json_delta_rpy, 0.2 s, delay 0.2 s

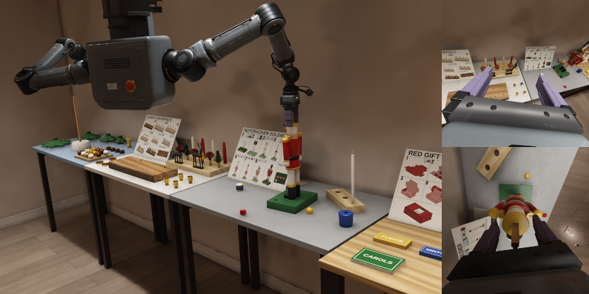R 417 -505 1166, 0 0 -100, -100 -4 0, 70. L 385 452 1428, 69 -55 -48, -62 -78 0, 94. Base. Camera -1369 -1187 1532, 84 49 -23, 49 -87 -7

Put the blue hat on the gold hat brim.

{"right": {"position": {"x": -1.2, "y": -0.4, "z": 36.3}, "rotation": {"roll": -0.5, "pitch": -0.3, "yaw": 1.0}}}
